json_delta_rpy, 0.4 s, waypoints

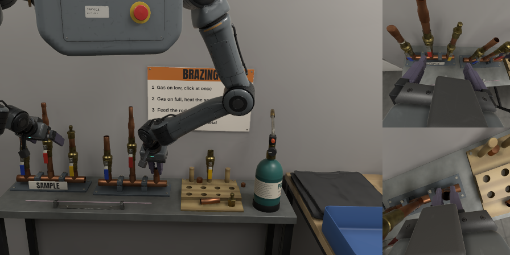R 333 -217 853, 37 -22 -90, -52 -86 0, 21. L 375 171 1006, 67 -42 -62, -53 -85 0, 94. Base. Camera -934 153 1472, 88 -36 -32, -37 -93 3

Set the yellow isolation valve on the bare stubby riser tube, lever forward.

{"right": {"position": {"x": -1.0, "y": 0.7, "z": -1.0}, "rotation": {"roll": 0.1, "pitch": 0.1, "yaw": 0.0}, "grip": 0.36}, "left": {"position": {"x": -0.2, "y": 0.3, "z": 0.1}}}
